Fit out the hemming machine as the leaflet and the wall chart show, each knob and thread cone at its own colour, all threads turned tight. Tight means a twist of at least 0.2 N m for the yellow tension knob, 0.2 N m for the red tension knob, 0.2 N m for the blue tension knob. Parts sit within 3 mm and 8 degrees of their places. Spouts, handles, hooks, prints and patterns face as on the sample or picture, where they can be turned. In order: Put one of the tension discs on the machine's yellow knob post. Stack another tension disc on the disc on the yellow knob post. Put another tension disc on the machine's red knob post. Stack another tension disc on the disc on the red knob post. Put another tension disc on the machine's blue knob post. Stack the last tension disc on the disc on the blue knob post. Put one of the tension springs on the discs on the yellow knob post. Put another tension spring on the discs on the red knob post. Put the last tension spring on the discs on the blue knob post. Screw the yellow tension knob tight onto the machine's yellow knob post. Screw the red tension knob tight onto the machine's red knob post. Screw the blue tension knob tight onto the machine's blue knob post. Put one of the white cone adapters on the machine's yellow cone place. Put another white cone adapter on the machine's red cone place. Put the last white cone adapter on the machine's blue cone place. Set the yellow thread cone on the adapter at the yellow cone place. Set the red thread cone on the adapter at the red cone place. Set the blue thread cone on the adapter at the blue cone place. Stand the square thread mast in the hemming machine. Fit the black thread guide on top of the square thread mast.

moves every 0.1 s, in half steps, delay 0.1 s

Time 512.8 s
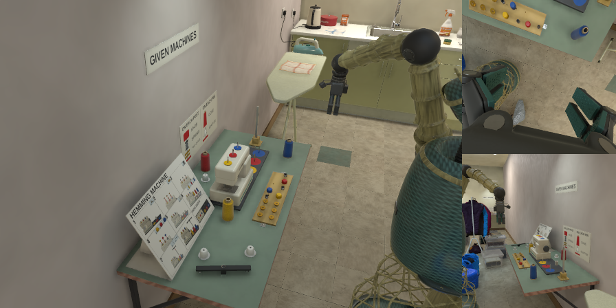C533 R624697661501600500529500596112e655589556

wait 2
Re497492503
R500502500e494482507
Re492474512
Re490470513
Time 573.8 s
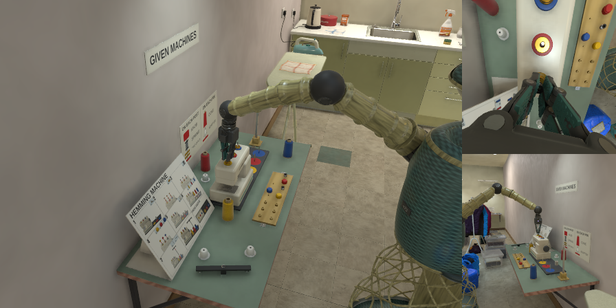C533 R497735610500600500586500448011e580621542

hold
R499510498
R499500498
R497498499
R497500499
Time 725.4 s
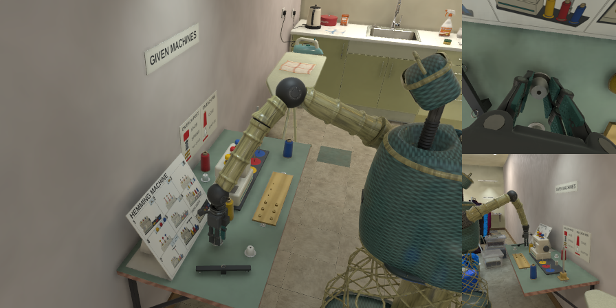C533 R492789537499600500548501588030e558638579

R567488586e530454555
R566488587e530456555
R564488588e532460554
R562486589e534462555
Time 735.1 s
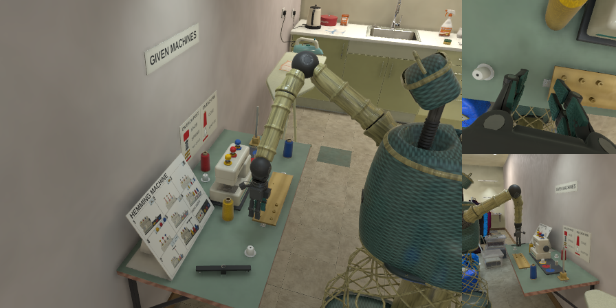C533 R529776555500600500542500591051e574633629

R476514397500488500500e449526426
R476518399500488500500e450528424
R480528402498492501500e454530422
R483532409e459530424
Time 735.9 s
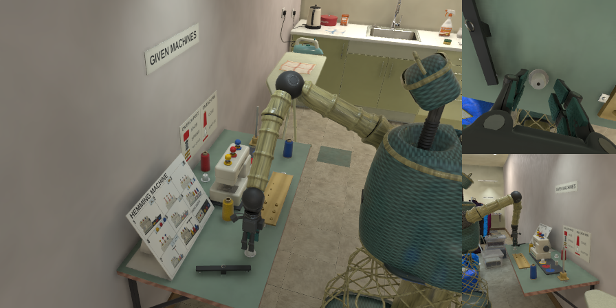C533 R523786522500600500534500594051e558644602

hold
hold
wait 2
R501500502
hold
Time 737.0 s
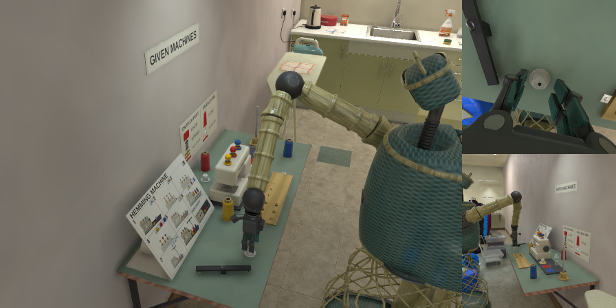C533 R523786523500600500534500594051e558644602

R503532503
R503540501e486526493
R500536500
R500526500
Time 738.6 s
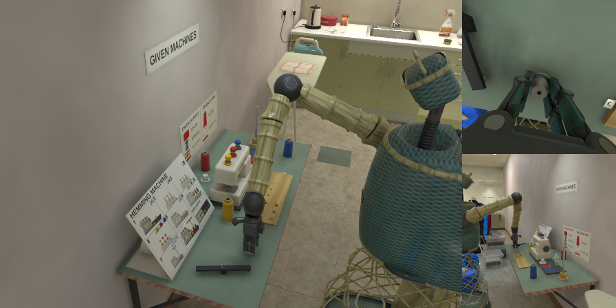C533 R524790529500600501534499594030e558645605

R511482602e539480586
R513480606e543478586
R514480605e546482587
R513482607
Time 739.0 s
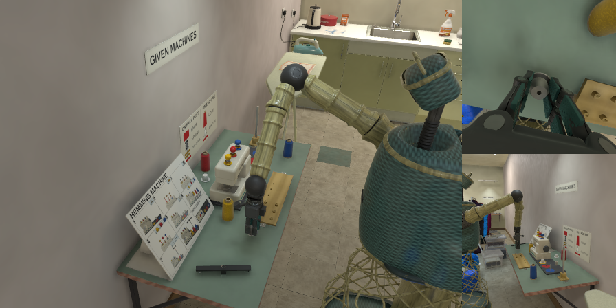C533 R527786552500600500534500594030e568641624

R513482607
R513482607e558488584
R515480607e563492586
R514482609e565492581
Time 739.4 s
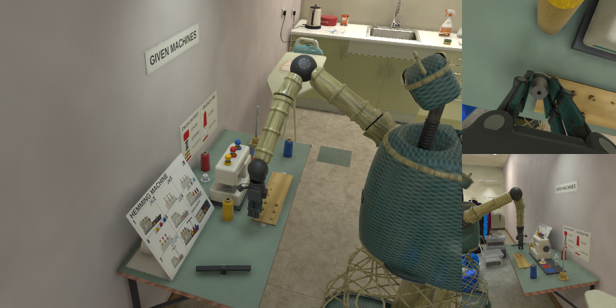C533 R530782575500600500534500594030e580638643

R513482607e567492576
R514482605e570496572
R516480604e574498571
R517480606e577498567
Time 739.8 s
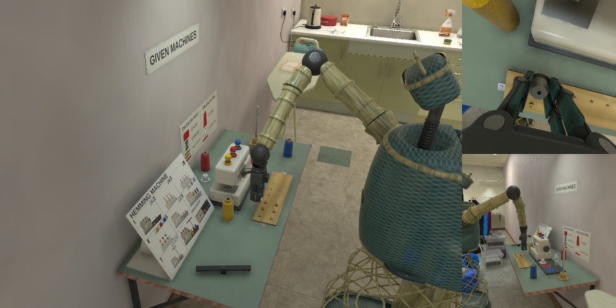C533 R534778599500600500534500594030e596637659

R515480607e577500563
R515480607e578504560
R517480606e578506556
R519480605e579508551
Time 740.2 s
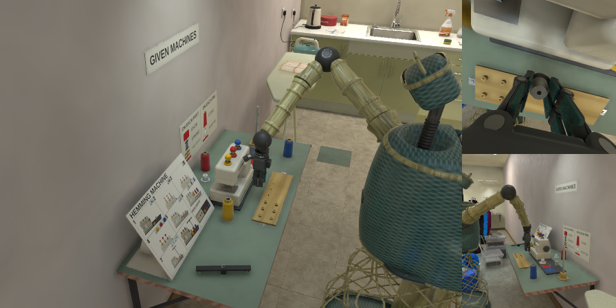C533 R537774622500600500534500594030e614639673

R519478605e580510549
R517478606e578512545
R517480606e573514538
R514486605e567518534
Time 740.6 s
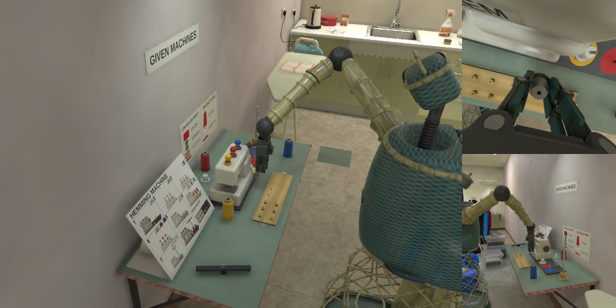C533 R542770645500600499534500594030e632642684

R502496606e549524529
R489508607e529528522
R479520605e512530517
R474524602e499532513
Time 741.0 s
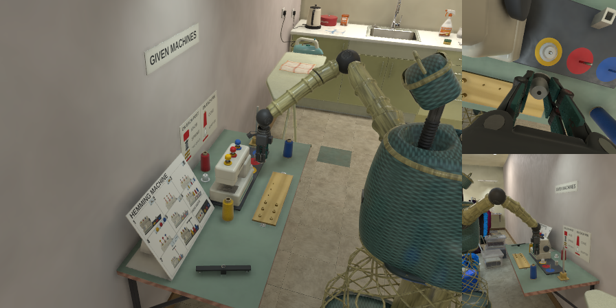C533 R540771668501600499534500594030e639648689

R475524600e496530511
R476520597e493530509
R483514577
R487510551
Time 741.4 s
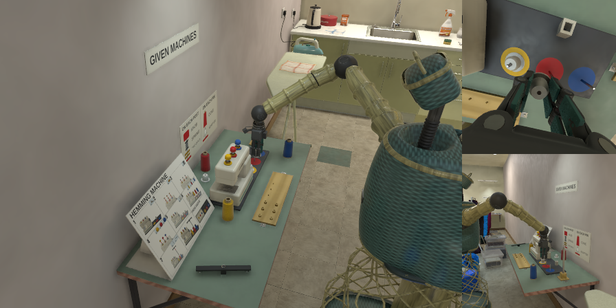C533 R536776689501600499534500594030e638655691

R492504523
R496500506
hold
hold
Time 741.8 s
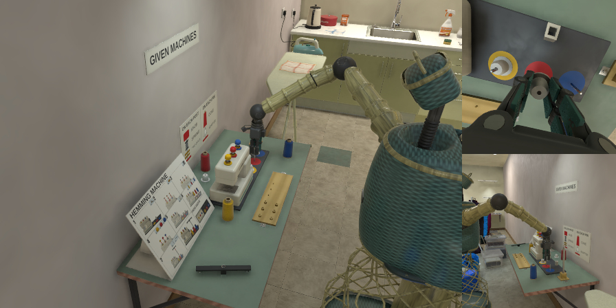C533 R535777692500600500534500594030e637656691

hold
hold
R500496496
hold
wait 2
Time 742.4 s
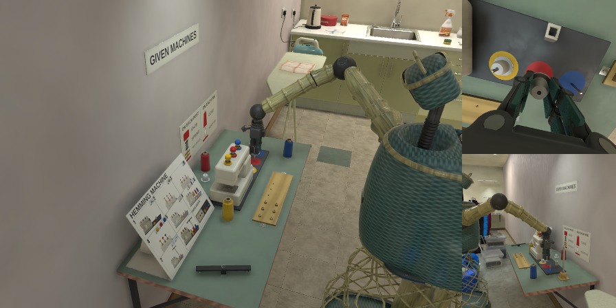C533 R535777692500600500534500594030e637655691

R499506498
R499514498
R499518498
R499516498
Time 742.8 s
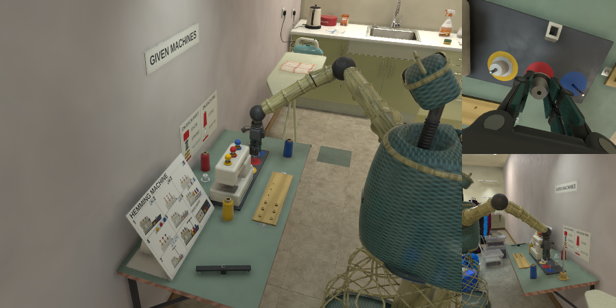C533 R535779692501600500534499594030e636656691

R499520498
R499522498
R499516498
hold
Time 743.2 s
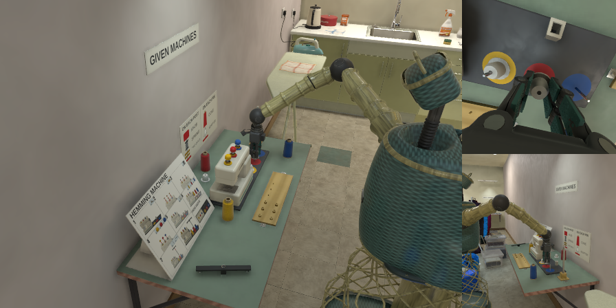C533 R535784692501600500534500594030e634658691

hold
hold
R499522498e498520505
R499544498e489528505
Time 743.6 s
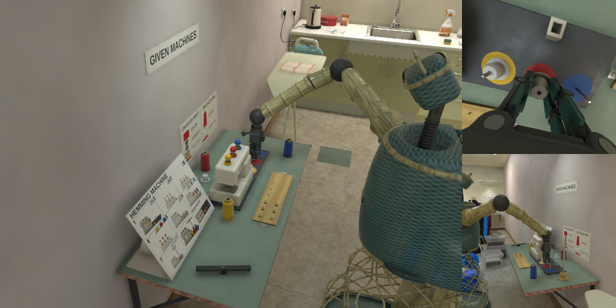C533 R535785692501600501534499594030e634659691

R500542500e487518501
R500520500498498501513e493506499
R501502497e500502500
R501500497500500500500
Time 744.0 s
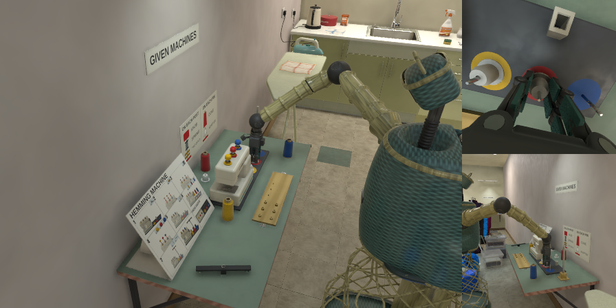C533 R535791692500600500534500594043e632662691

R500496500
R499488498
R501468497
R499452498
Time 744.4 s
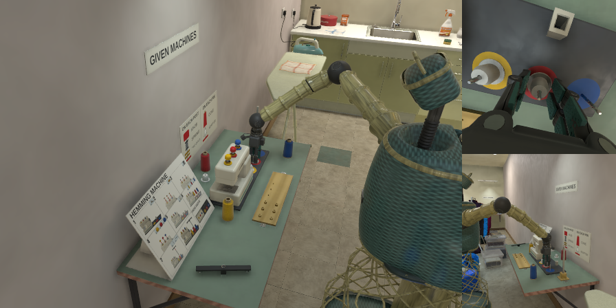C533 R535789692500600500534500594044e632661691

R489442496500504500500e512478497
R472440490500510500500e496476491
R443448483500518500500e463478479
R418458476500526500500e432482468
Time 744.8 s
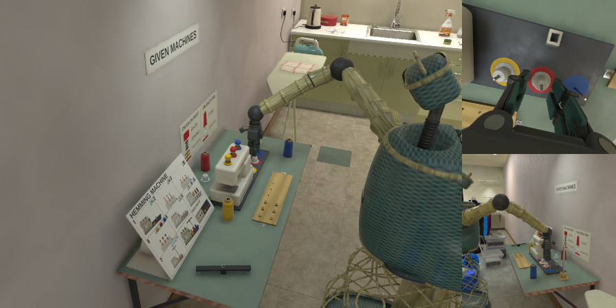C533 R528776690500600500541501591044e631655689

R406466468500530500500e417486459
R403466466500532500508e413488455
R401466462500532500500e412492451
R400468460500532500500e413496448
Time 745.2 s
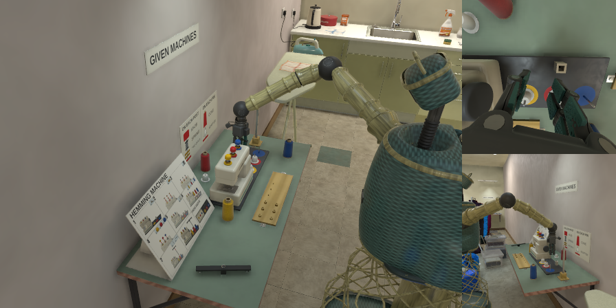C533 R507769683501600499561500579052e612652679

R400476454501534502500e415500445
R403482450501534502500e417506442
R409494441500532500500e418512440
R416510431500532500500e421516438
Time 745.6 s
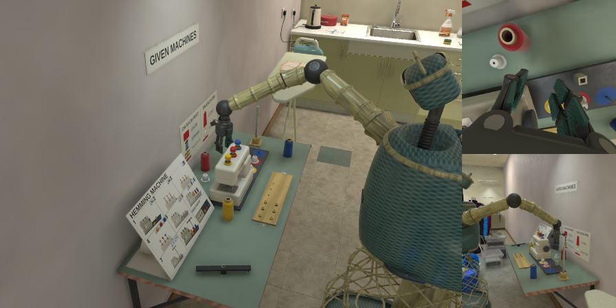C533 R486765673501600499579500561052e594654667

R432536427501532502500e429524446
R445558428501532502500e438532451
R455574436501530502500
R459576446501530502500
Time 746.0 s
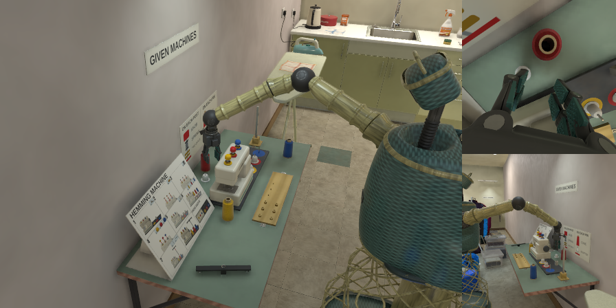C533 R473776658501600500591500540052e579661655

R467564458501524502500
R477544471501516502500
R488520488501508502500
hold
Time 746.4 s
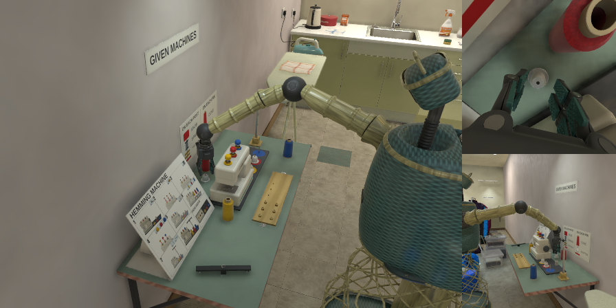C533 R467787651500600500596500528052e571667648

hold
hold
hold
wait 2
R501500502
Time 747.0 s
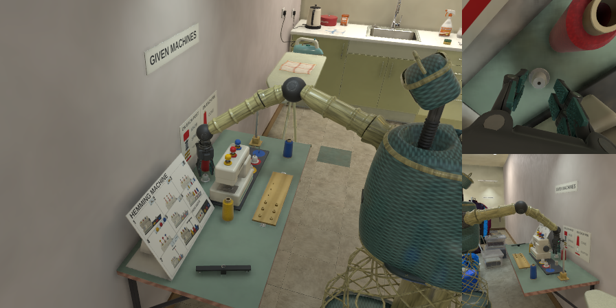C533 R467787651500600500596500528052e571667648

hold
hold
hold
R500514500
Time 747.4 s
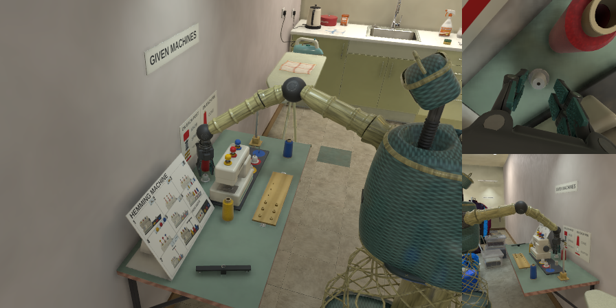C533 R467787651500600500596500528052e571667648

R499530498
R499538498e494530502
R500534500
R501524502
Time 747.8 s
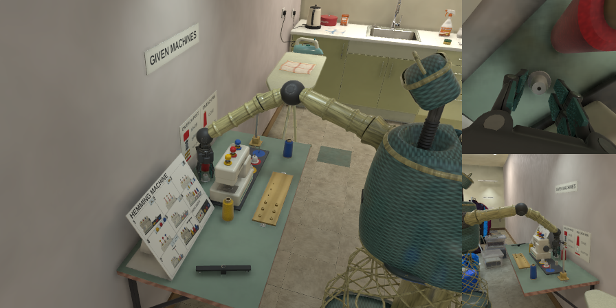C533 R467794651500600500596500528052e570673648

R500510500500500500500
R501504497
hold
R502500499500500500460
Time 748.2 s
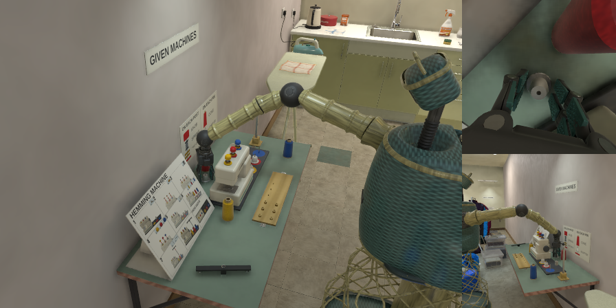C533 R467796651500600500596500528052e570674648

R500498500500500500460
R500498500500500500460
R499498498500500500467
R502496499
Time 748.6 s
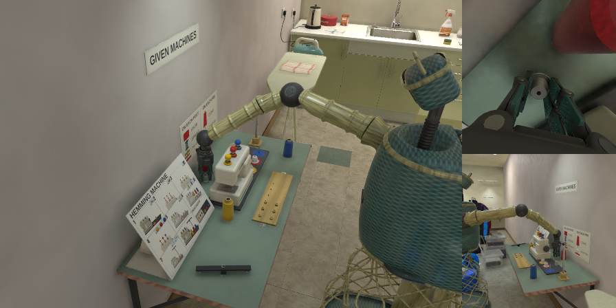C533 R467795651500600500596500528030e570674648

R502478499
R500454500
R499424498
R501402497e521444508
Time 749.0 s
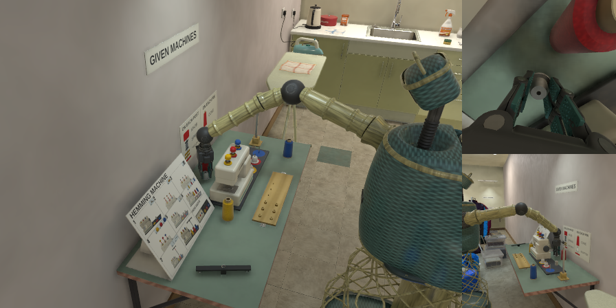C533 R467787652500600500596500528030e571667648

R502394499
R502402499
R500422500
R499446498
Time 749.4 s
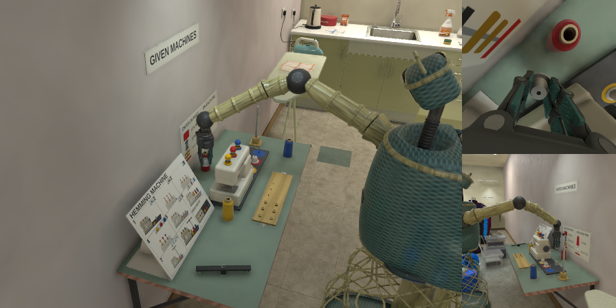C533 R467766652499600500596501528030e576655649

R499472498
hold
R500500500
hold
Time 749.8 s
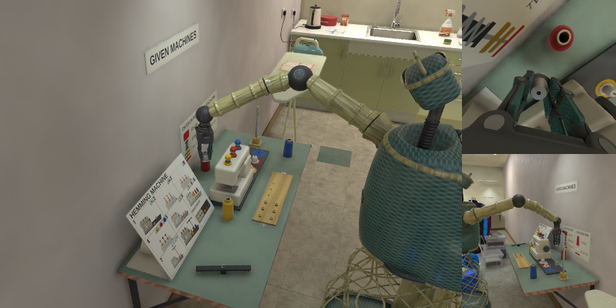C533 R467763652500600500596500528030e577654649

B500500499
B500500489
B500500472
R504498505 B500500456
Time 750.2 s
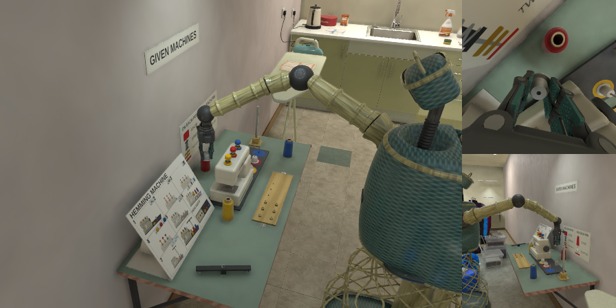C533 R472763659500600500597500524030e582653652

B500500446
R503498503 B500500444
B500500450
B500500463
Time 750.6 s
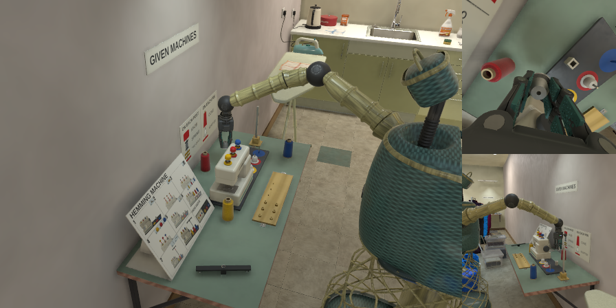C533 R499762690500600500600500508030e605653666

B500500481
R496500495
R493500494
hold
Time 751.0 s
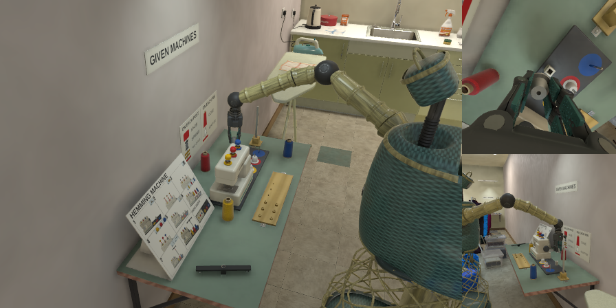C533 R504763696500600500600500505030e610654668

hold
R502500499
hold
hold
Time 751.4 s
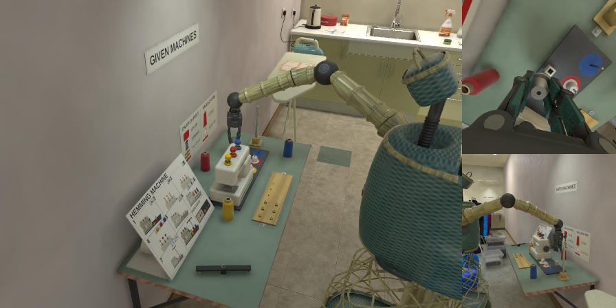C533 R504763696500600500600500505030e610654668

hold
hold
R508502503500506500500
R517506508500516500500
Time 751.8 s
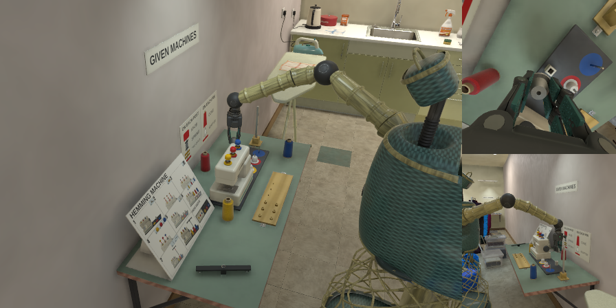C533 R505763696500600500600500503030e610653668

R527508512500524500500
R535510516500530500500
R540514518500534500500
R541514519500536500500
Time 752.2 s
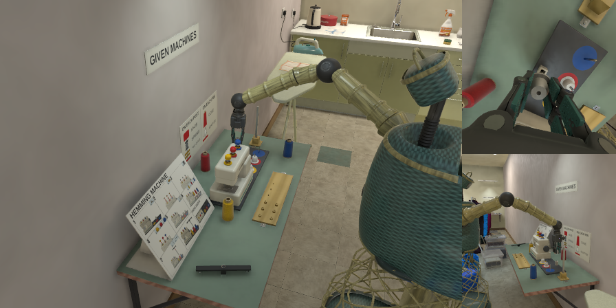C533 R512766699500600500598500482030e614650669

R539514520499536498500e523492512
R538514518499536498500
R540516518500536500500
R541514519500534500500
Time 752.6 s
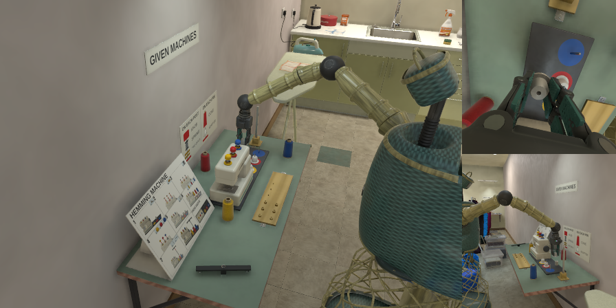C533 R520769703500600500590500456030e618648671

R540510518500534500500
R538512518500536500500
R538514518499536498500e518494507
R539514520500536500500
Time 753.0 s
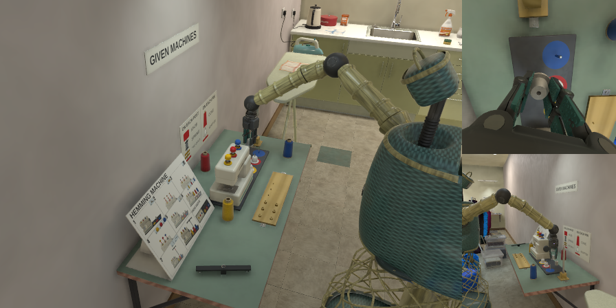C533 R529772707500600500575500434030e622646673

R541514519500536500500
R540512518500534500500
R538512518500534500500
R536512517499532498500
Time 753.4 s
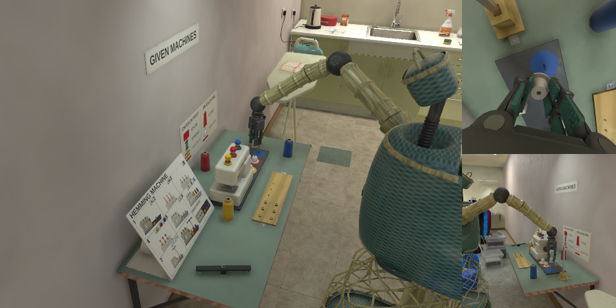C533 R538775712500600500555500416030e625643674

R528510514499524498500e511496504
R519506509502518499500e509498505
R510502502e505498502
R504500498500502500500
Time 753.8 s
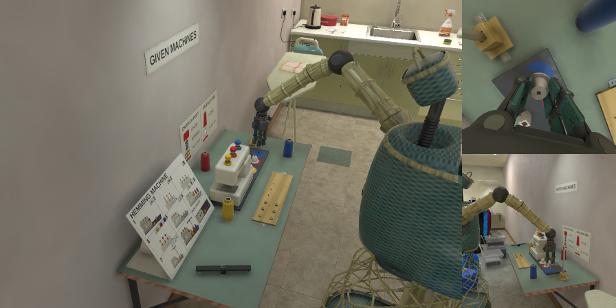C533 R542777714500600500542500409030e627643674

hold
hold
R499506498
R499512498
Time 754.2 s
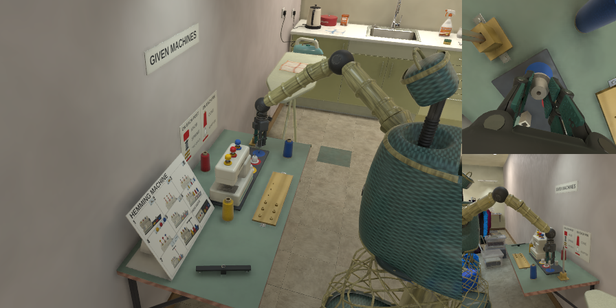C533 R542777714500600500543500410030e627643675

R499516498
R500518500
R500522500
R499522498
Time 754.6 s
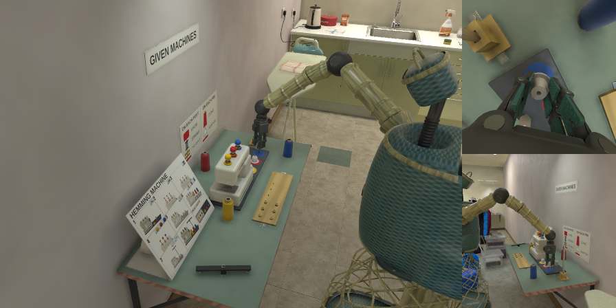C533 R542782714500600500543500410030e626646675

R499514498
R500504500
hold
hold
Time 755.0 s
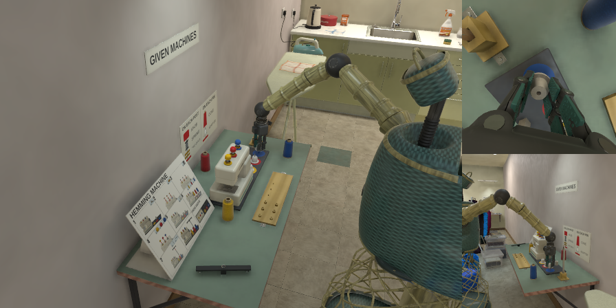C533 R542784714500600500543500410030e625647675

R499524498
R499544498
R500540500
R500518500500500500513
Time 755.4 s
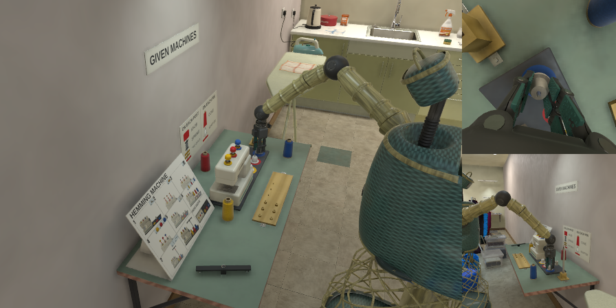C533 R542791714500600500543500410030e622651676

hold
hold
R499496498
R502488499
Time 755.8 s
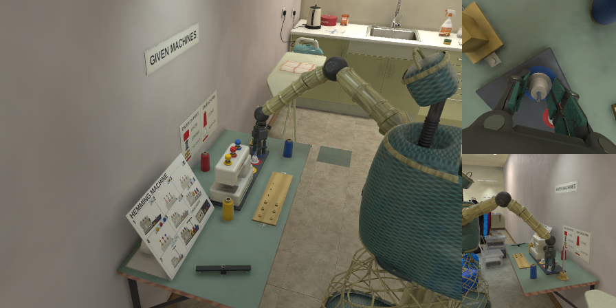C533 R542791714500600500543500410043e622651675

R502470499
R501452497e520474500
R501444491
R503448481
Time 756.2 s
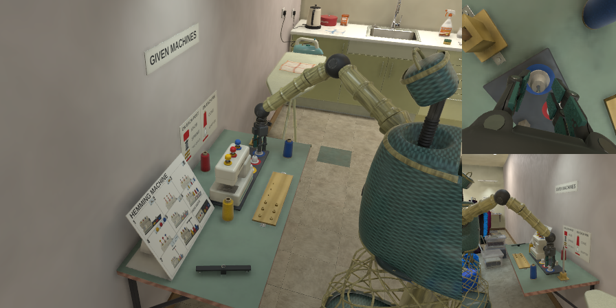C533 R543782714500600500543500410043e625646675

R505460456500496500500
R509472431500490500500
R513476408500480500500e509450476
R512476397499470498500e509452476
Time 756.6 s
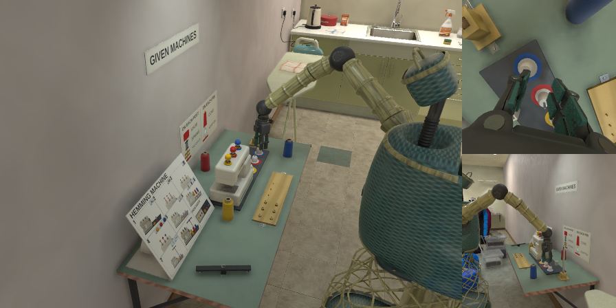C533 R544775700500600500550500413043e628635670

R510478391499466498500e505454472
R508480388500464500500e502456469
R507480388500464500500e500460470
R505480389499464498529e496464469
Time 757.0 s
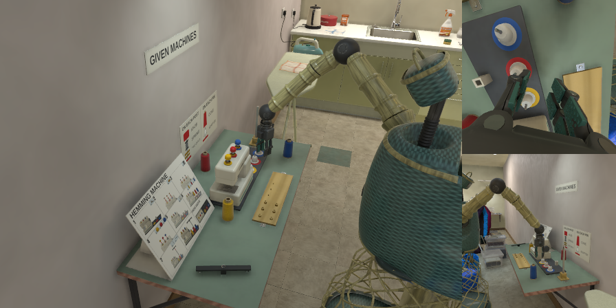C533 R546771676500600501571501429043e628625663

R500482389499464498500e491470469
R498484388499464498500
R494482389497464499500
R492482390498464501500e482480468
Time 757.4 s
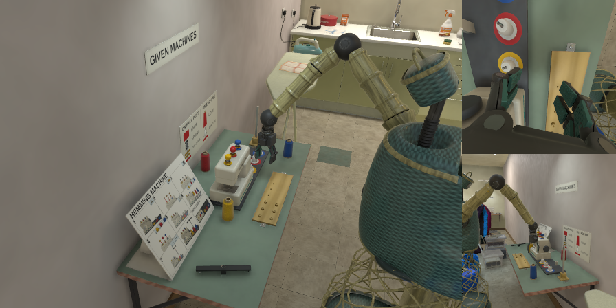C533 R546767652500600500587500451072e625618655

R490484389500464500500e480482467
R486486391499464498500e474486465
R481486390499464498500e472490464
R478486392498464501500e469494463
